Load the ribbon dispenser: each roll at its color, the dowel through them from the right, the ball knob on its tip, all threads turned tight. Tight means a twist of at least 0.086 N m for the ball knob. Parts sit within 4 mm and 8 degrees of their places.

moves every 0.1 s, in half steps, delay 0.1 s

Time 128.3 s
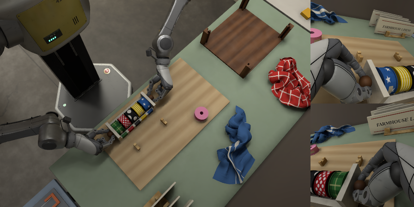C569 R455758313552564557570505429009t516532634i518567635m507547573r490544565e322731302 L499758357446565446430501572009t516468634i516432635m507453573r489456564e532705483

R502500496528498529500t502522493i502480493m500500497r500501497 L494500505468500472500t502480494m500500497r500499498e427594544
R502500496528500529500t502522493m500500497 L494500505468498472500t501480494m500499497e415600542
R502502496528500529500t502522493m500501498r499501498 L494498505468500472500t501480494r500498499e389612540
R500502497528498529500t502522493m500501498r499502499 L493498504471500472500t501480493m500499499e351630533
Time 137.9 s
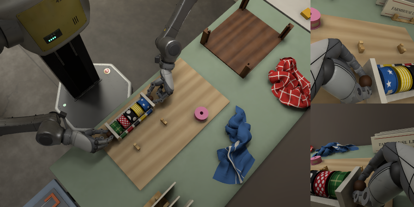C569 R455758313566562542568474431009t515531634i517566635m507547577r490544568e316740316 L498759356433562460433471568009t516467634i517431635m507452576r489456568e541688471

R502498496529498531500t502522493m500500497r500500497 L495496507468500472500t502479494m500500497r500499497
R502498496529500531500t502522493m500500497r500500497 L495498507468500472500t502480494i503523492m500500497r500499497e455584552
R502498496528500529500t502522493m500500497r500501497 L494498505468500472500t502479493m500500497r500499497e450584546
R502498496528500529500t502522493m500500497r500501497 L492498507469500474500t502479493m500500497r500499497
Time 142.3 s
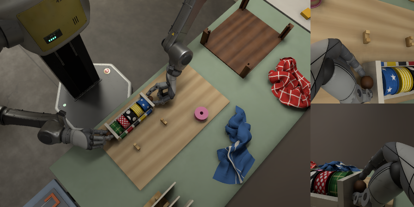C569 R454758313582551526556439444016t515528634i517573635m507547580r489543570e316752339 L499759355416549476446436555016t515472634i517427636m507453580r489456571e545661448

hold
R497498500501500502500t500502500i499497500m499500501r500500501 L494498500499500498500t501497500i500504500
R499498498505500503500t501504500i500496500 L493498498496500495500t501495500i500505500
R499496498515500514500t500501500i500495500 L493498501485500486500i500505500
R500496497522500523500t500499500i501495500 L495496504476500478500t500499500i500501500e497584579
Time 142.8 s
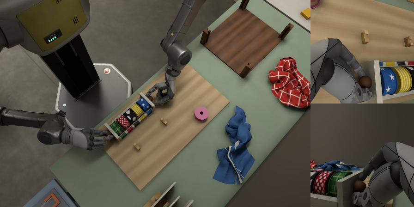C569 R454758313581552527557442442014t515529634i516571635m506546580r489543571e316752338 L498759355418551475445439556012t515470634i517430636m507453580r489456571e545663449

R503494497526500528500t500501500i500499500 L498496507471500472500t500493498i501509497m500500499r500500499
R503496497528500529500t501510498i501492498m500501498r500500499 L497496505470500471500t501484495i502517494m500500496r500500497
R503498497530500529500t502518496i502485495m501500496r500500497e510438404 L497496505468498472500t502478493i503522492
R502498496530500529500t502520494i503481493 L495496507468498472500t502479493m500500497r500500497
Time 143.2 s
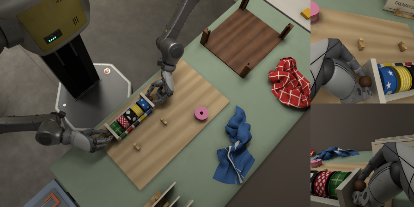C569 R454758313570560538566467433011t515531634i517568635m506547579r489544571e315744322 L498759355429560464435463567010t516468634i516432635m507453578r489456569e543681465

R502498496528500529500t502519494m500500497r500500497 L495498507468498472500t502479493i504522492m500500497r500500497e469582556
R502498499528498529500t502522493i503479492m500500497r500500497 L495498507469500474500t502479493m500500497r500500497e465580551
R502498496528498529500t502522493m500500497r500500497 L495498507469500474500t502479493m500500497r500500497e459582551
R502498496528498529500t502522493m500500497r500500497 L495498507468500472500t501479493m500500497r500499497
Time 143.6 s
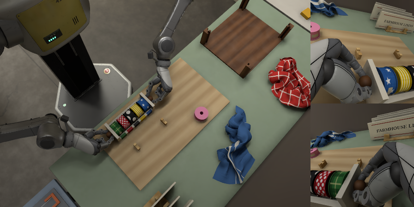C569 R455758313557564552570496429009t515532634i517567635m507547575r489544567e319730304 L498758355442564451430492571009t516468634i517432635m507453574r489456566e537697477

R502498496528500529500t502522493m500500497r500501497 L494498505468500472500t501479493m500500497r500499497
R502498496528500529500t502522493m500500497r500501497 L494498505470500471500t501479493m500500497r500499497
R502500496528500529500t502522493m500500497r500501497 L494498505470500471500t501483495i503518494m500500497
R502500496528498529500t502522493m500500497 L494498505468500472500t501485496i502516495m500499497r500499498e411600544
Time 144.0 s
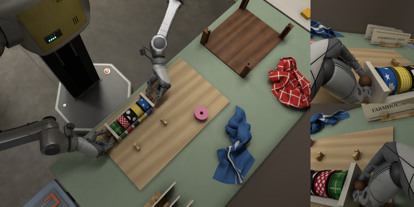C569 R455758312544562566568525431009t515532634i517567635m507547571r489545563e326717291 L498758356455563437432522570009t516468634i517432635m507453570r489455562e526715487

R500500497528498529500t502522493m500501497r500501498 L494500505469500474500t501482495i502519494
R503500497528500529500t502522493 L493498504469500474500t501485496i502516495r500498499
R502502496526500528500t502522493m500501499r500502499 L493498504469500474500t501482495i503518494
R500502497525498526500t502522493 L495502507472500474500t502479493i504522492e257652481
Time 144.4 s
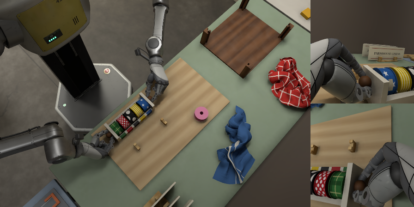C569 R455759312531554578559553439010t515532634i517567635m507548568r489546561e334706282 L497758356467556424440549562010t516468634i516432635m507452568r489454560e504737495

R500500500517498517500t502522493 L498504507483498483500t502479493e326594470
Rt501522493 L500498503491498492500t502479493
R502498499500500503500t501522493 Lt501481494i503520493
Rt501522493 Lt501479493i503522492
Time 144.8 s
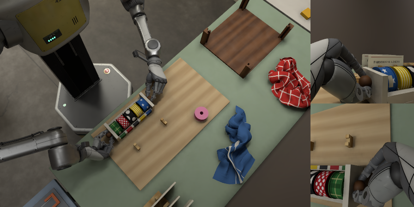C569 R455759312526548584554565446010t515531634i517567635m507548568r489547560e340701278 L497759356473551418445562556010t516468634i517432635m507452568r489453560e470758492

Rt501523493 Lt501479493
Rt501519494i503482494 Lt501482494i503519493
R498498501497500497500t500508498i501492498 L501496502501500502500t500492498i501508498
R498498501496500495500t500499500i500500499 L501496502504500505500t500501500i501500500
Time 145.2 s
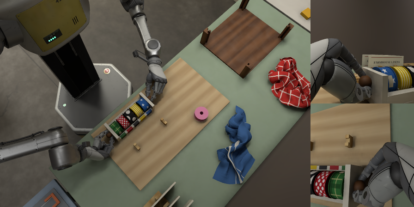C569 R455759312525549583554565446010t515532634i517567635m507548568r489547560e340701278 L497759356473551418445562556010t516468634i516432635m507452568r489453560e469758492

R498498501487500488500i500500499 L500492497510500512500i500499500
R498496504479500479500t500499500i500501500 L500490497518502521500i500499500e701388523
R498494507474500472500 L502494499525502526500t500500499i500499500e723352502
R497494505472500471500t500498499i500502500 L506498500529500528500t500501500i501498500
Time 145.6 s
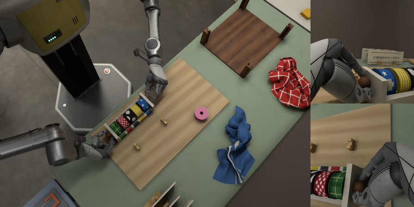C569 R455759312531555578560553439013t515529634i516569635m507548568r489547560e336703280 L497758356467555423439550562013t515470634i516430635m507452568r489453560e491747495

R495496507471500469500t500498500 L506498500532500528500t500502500i500497500
R494498508471500469500 L504498499532500528500i500498500
R494496508471500469500 L504498499531500526500m500500501r500501501
R495496507471500469500t500501500i500501500m500499504r500498503 L504498499531500526500m500501506r500502505
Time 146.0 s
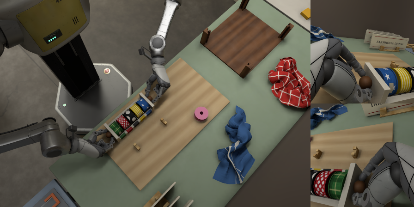C569 R455758312542563565568525431016t515527634i516571635m507548568r489547560e328712287 L497758356455562436431521569016t515472634i517428635m507452568r489453560e522720489

R495498507471500469500i500502501m500499506r500499505 L503498497531500526500i500499500m500502508r500503507
R495498507471500469500m500500506r500499506 L503498497529500528500m500502508r500503507
R495498507471500469500m500500504r500499506 L503498497529500528500m500500505r500501506
R495500507471502469500r500498505 L503498497529502528500i499500500m500499504r500500504
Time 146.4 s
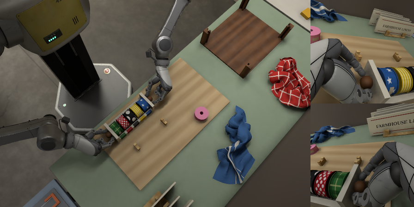C569 R454758312556565552571496429016t515528634i516573636m507547574r489545566e320725299 L498759356442563449430492571016t515472634i517426635m507454576r489457568e534703480

R497500508473502468500m499500502 L503500497531502526500m500500502
R495500507471500469500m499500502 L503500497531500526500m500500502
R495500507471500469500m500500502 L503500497531500526500r500500501e528408428
R495502507471500469500m500500502 L503500497529502528500
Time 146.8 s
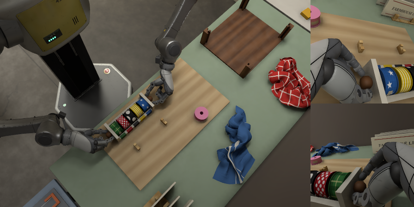C569 R454758313569561538567467433016t515528634i516573636m507547576r489544570e315739316 L498759355428559463435463566016t515472634i516426636m507454579r489456571e542687469

R495502507471500469500m500500502 L502500496529502528500
R495502507471500469500m500500502 L500500497531500526500
R495502507480500477500 L502500499523500517500
Ri500500499 L503498500
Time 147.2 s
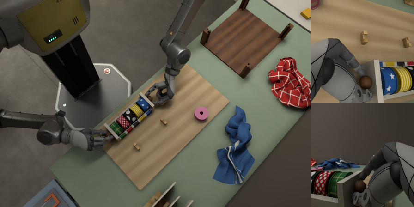C569 R454758313581552527557441443016t515528634i516574636m507547578r489544570e315750335 L498759355417550474445438556016t515472634i516426636m507453580r489456571e545667452

R500498503
hold
Ri500501500m500500502r500500502 Li500501500
R497498500501500502500t501504500i500498500 Lt500497500i500505500
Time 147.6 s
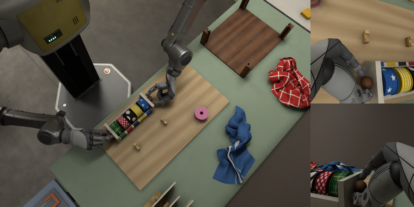C569 R454758313582551526556439444016t515528634i516573635m507547579r489544570e316752339 L499759355416549476446436555016t515472634i516426636m507453580r489456571e545662447

R497498500503500503500i500494501r500500501 L494498500497500497500t500496500
R499498498509500511500t500504500i500492500 L492498499488500489500t501496500i501506500
R500496497520500520500t500503499i500499499m500500499 L493498504477500480500t500499500i500502500
R503496497528500526500t501510497i502495497m500500497r500500497 L497496505472500474500t500492498i501509497m500500499r500500498
